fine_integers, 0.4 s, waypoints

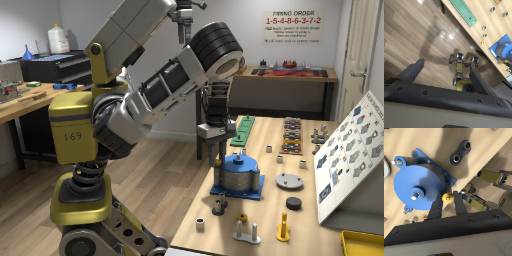R 331 -101 920, 0 0 -100, -94 -35 0, 26. L 339 340 1229, 0 0 -100, 0 -100 0, 110. Base. Camera 54 -972 1366, 21 91 -35, 97 -24 -3
33074,-10101,92036,-25810,17904,44,2630,33858,34007,122945,31416,27,21,11000,0,0,0

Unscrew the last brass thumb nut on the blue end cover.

33102,-10130,92040,-30878,5832,17,36,33840,33969,122940,31414,28,21,11000,-58,-3,1
